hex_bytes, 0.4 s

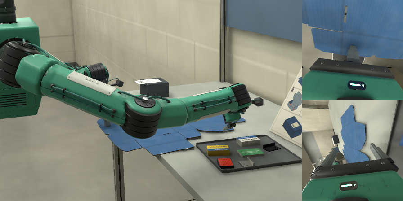R 238 506 1651, -12 49 87, 20 87 -46, 110. L -194 593 1824, 17 98 -5, 33 -11 -94, 0. Base. Camera 602, -1 27 96, 100 3 0

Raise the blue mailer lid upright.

8AC80A91BA8E7679460057ED7F088E800800800FFF800800800
